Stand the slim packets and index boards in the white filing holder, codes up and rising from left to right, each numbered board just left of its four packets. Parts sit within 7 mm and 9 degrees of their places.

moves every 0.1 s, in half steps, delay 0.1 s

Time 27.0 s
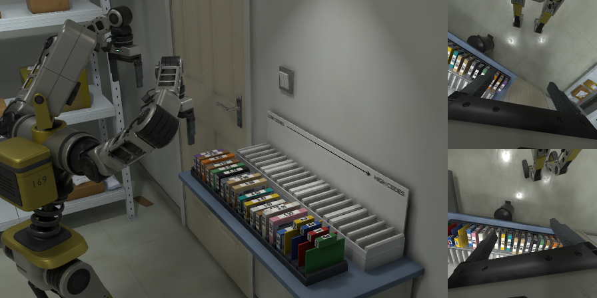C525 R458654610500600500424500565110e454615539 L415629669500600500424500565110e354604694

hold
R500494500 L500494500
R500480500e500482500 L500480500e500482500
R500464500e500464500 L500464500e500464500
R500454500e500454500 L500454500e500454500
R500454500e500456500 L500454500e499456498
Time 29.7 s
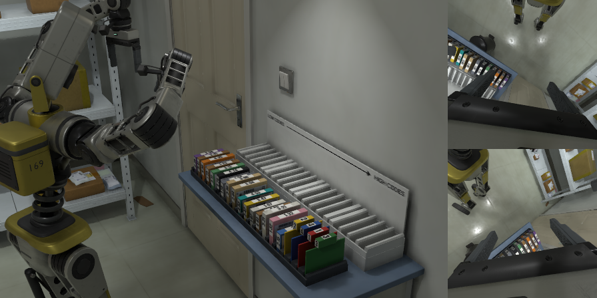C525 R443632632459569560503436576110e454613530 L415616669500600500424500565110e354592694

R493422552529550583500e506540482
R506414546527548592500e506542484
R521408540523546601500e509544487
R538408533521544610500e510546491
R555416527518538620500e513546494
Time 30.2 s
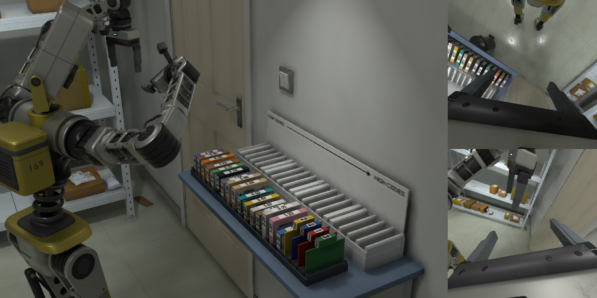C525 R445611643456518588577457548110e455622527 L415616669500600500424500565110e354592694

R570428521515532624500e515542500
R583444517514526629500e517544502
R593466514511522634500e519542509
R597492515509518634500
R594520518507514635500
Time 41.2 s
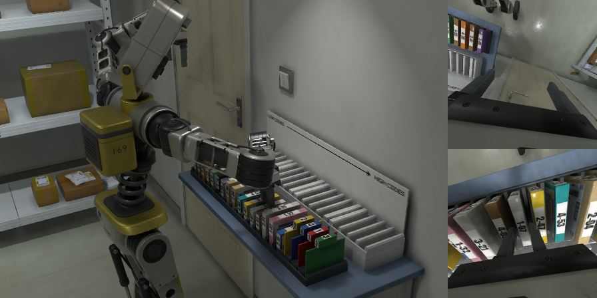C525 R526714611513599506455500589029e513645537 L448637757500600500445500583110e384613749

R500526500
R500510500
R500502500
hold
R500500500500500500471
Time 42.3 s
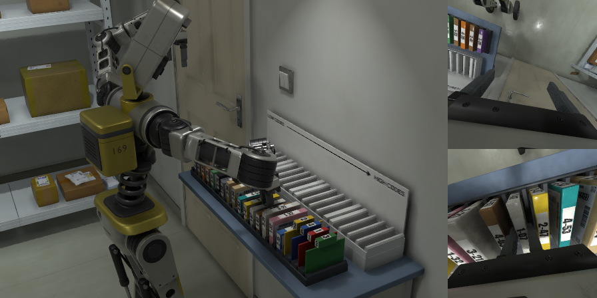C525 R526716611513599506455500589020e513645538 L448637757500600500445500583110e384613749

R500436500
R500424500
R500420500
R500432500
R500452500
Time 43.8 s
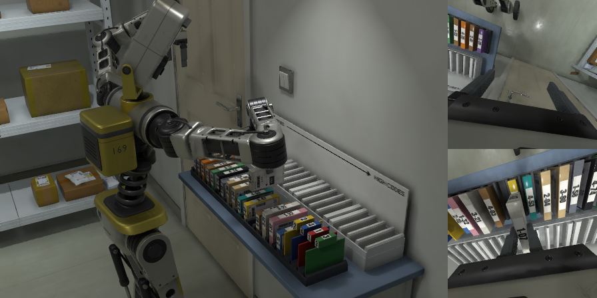C525 R526688629513599506455501589020e524634553 L448637757500600500445500583110e384613749

R498472602
R500470601
R500470599
R500470599
R498470602e505474596
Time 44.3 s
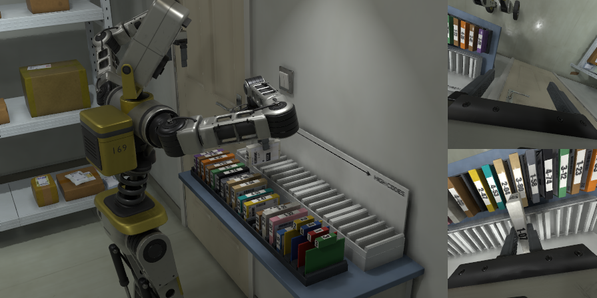C525 R525681656513599505455501589020e532627582 L448637757500600500445500583110e384613749

R498470602e497476598
R498470602e491480596
R500472599e484486595
R500476601e478490595
R500482601e472494595
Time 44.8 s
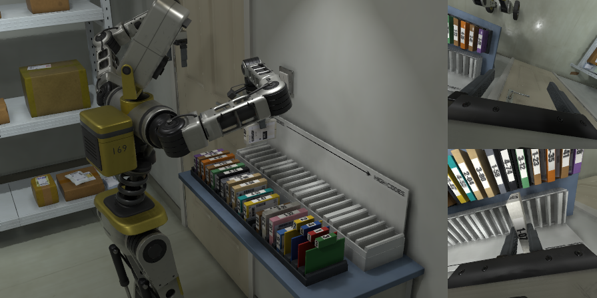C525 R525673684512599505455501589020e528622609 L448637757500600500445500583110e384613749

R500494599502498499500e467502594
R501510595e464512588
R501530587502500499500
R501552572
R503574551
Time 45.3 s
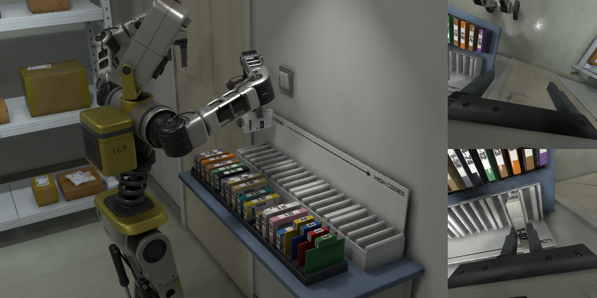C525 R524678708512599506455500589020e518627633 L448637757500600500445500583110e384613749

R504588532
R502592516
R501590504e502542508
R502580499e502534501
R502566499e501528502
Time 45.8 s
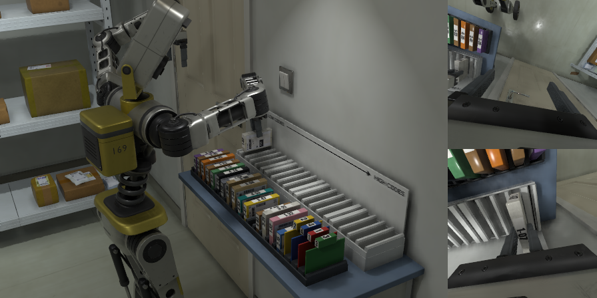C525 R524701713512599506455500589020e517639637 L448637757500600500445500583110e384613749

R500544500e499522504
R499526498
R499512498
hold
hold
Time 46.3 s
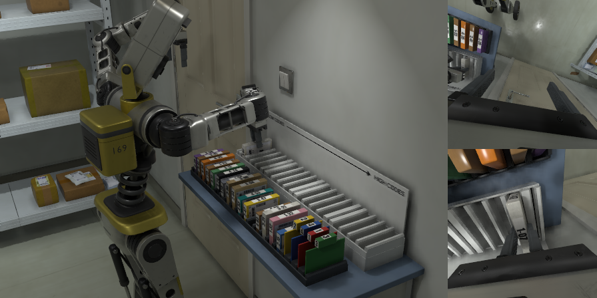C525 R524708713513599507455500589020e517642638 L448637757500600500445500583110e384613749

R502500499500500500515
R502500499500500500505
hold
hold
R500490500
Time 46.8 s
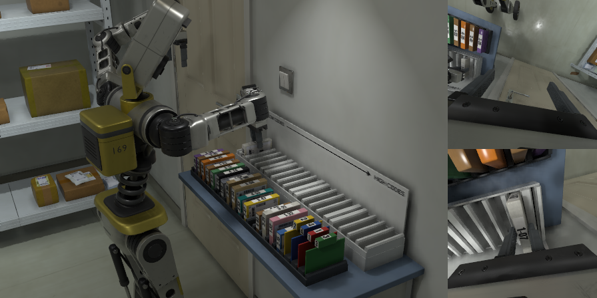C525 R524708712513599507455500589025e517642638 L448637757500600500445500583110e384613749

R500470500
R496442501
R492416500
R479408497
R462414496e493448498
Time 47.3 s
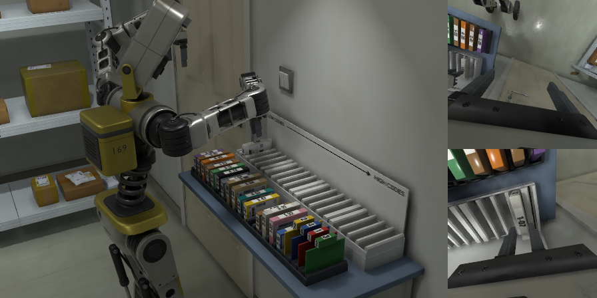C525 R522691712513599507455500589025e517634636 L448637757500600500445500583110e384613749

R440440493498500501503e491456498
R421474490e493474498
R406504490e493490504
R400522490e490496509
R397532488
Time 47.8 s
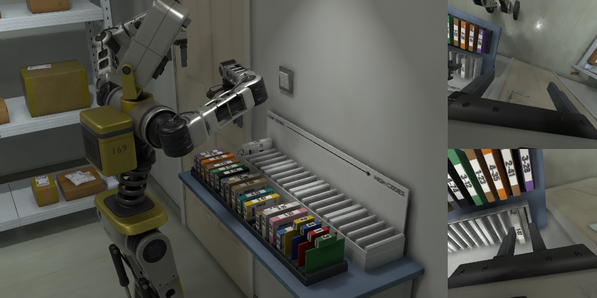C525 R500686709513599506455500589028e515627637 L448637757500600500445500583110e384613749

R399538488
R408550489
R425566491
R449568495
R474558497
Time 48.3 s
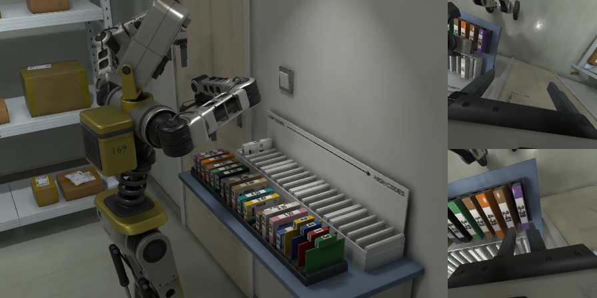C525 R479699707513599506455501589028e511631643 L448637757500600500445500583110e384613749

R492538500
R500516500
hold
hold
R500518500e500504500
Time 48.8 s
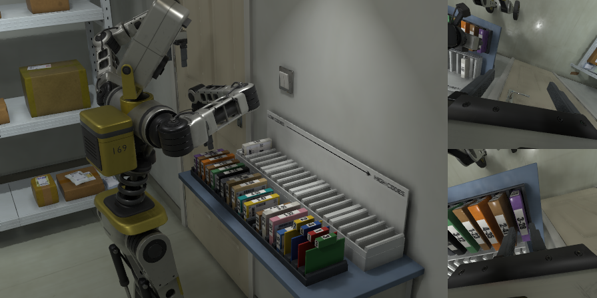C525 R478705706513599506455500589028e510636645 L448637757500600500445500583110e384613749

R500536500e499512502
R500544500
R500540500
R500528500
R500512500
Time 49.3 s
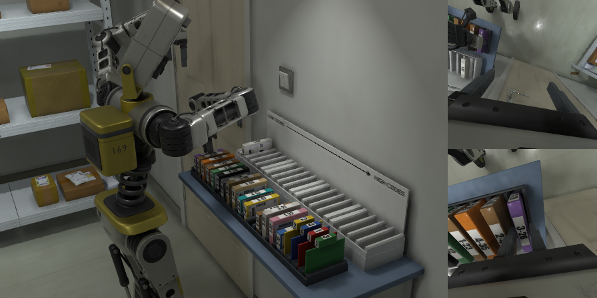C525 R478714706512599506455500589028e509640645 L448637757500600500445500583110e384613749

hold
hold
R500500500500500500472
hold
hold
hold
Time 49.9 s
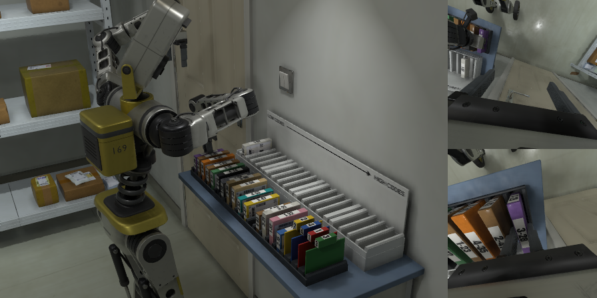C525 R478715706512599506455500589020e509641646 L448637757500600500445500583110e384613749

R500496500
R500482500
R500460500
R500432500
R500410500e503452489
R500402500e497442490
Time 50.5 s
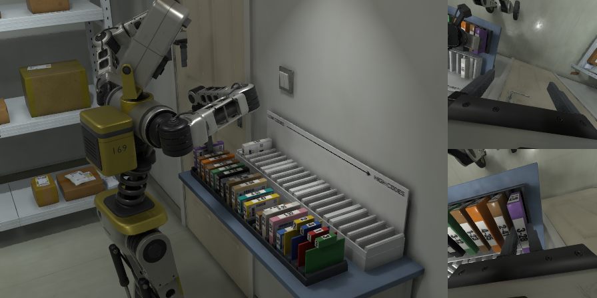C525 R478701706512599506455500589020e510634644 L448637757500600500445500583110e384613749

R500406500
R500426500
R500452500
R500476500
hold
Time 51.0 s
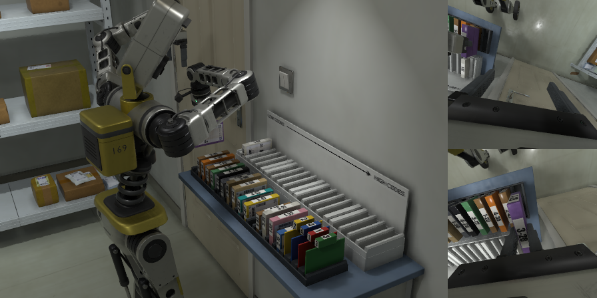C525 R478684706512599506455500589020e509625642 L448637757500600500445500583110e384613749

hold
hold
R511498489
R528496474
R550492454
R565488435
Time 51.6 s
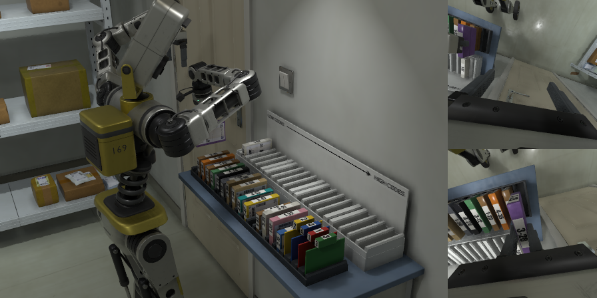C525 R480684704513599506455500589020e512625640 L448637757500600500445500583110e384613749

R575486424e555488413
R576486422e550490408
R577486423e543494406
R579486423
R579488423
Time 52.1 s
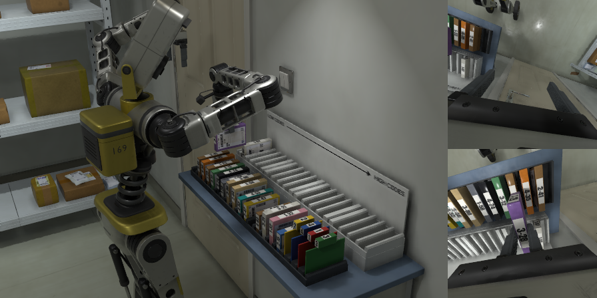C525 R500680685512599507455500589020e526623617 L448637757500600500445500583110e384613749

R579486423
R577486423
R577486423e507504403
R578488421e500504407
R578486421
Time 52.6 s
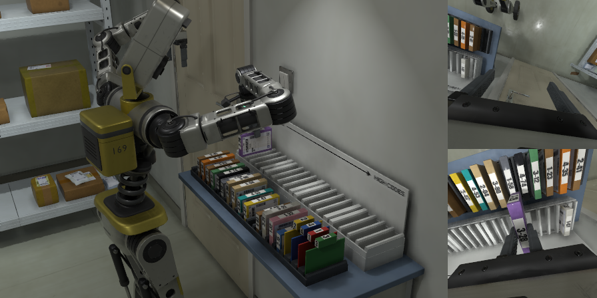C525 R524677662512599507455500589020e532625585 L448637757500600500445500583110e384613749

R577486423
R577486423
R577486423
R579486423
R579488423e481508445
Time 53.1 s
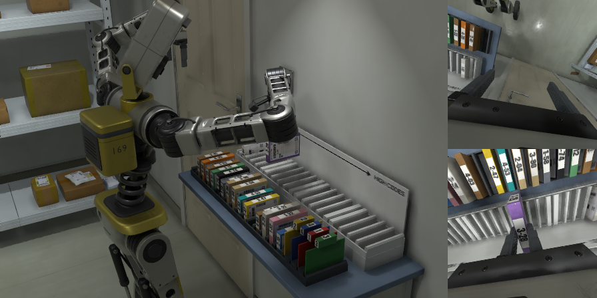C525 R545673641512599506455500589020e529629565 L448637757500600500445500583110e384613749

R577488423e481506451
R577490423e483508459
R575498424e485510467
R570516429
R561538440
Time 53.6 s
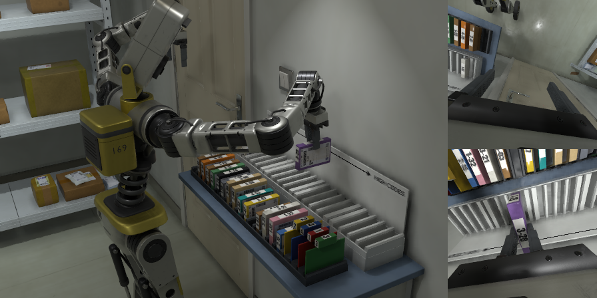C525 R564671622512599506455500589020e525631556 L448637757500600500445500583110e384613749

R546566455
R532586471
R517596485
R505594495
R499580498
